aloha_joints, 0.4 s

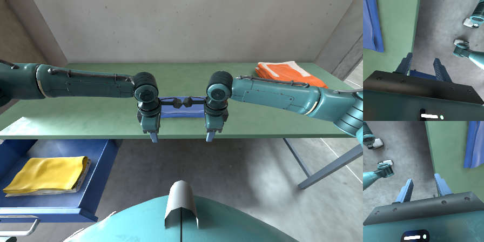R joints 82 32 -88 104 76 -88 -17, 459 -103 880, 12 -1 -99, 99 -2 12, 55. L joints 97 30 -107 104 86 -74 -16, 457 94 878, 12 0 -99, -99 1 -12, 55. Torso joints 354. Base. Head 0 45. Camera 110 0 1284, 71 0 -71, 0 -100 0
[1.697, 0.517, -1.867, 1.811, 1.505, -1.285, -0.274, 0.50, 1.429, 0.566, -1.533, 1.813, 1.330, -1.534, -0.303, 0.50, 0.354, 0.000, 0.000, 0.000, -0.001, 0.787]

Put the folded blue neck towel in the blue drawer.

[1.652, 0.458, -1.846, 1.588, 1.530, -1.279, -0.436, 0.50, 1.422, 0.484, -1.525, 1.582, 1.328, -1.504, -0.450, 0.50, 0.354, 0.000, 0.000, 0.000, -0.001, 0.786]
